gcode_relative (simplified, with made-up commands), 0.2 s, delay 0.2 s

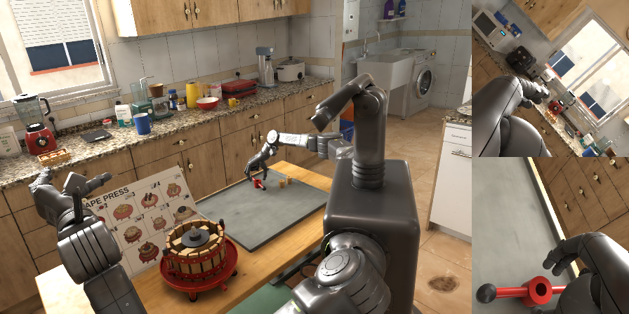R 495 -642 873, 0 0 -100, 97 26 0, 48, tips 14 15 124, 24 79 126, 7 78 126, -10 40 66, -21 40 59. L 543 260 1353, 36 -93 1, -92 -36 -16, 96, tips 15 12 123, 21 -106 124, 4 -106 125, -13 -107 122, -28 -104 102. Base. Camera 13 671 1622, 37 -83 -41, -93 -36 -10

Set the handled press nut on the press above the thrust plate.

T1 G91 G1 X0.0 Y-0.1 Z-6.2 A0.0 B0.0 C0.0 S48.7
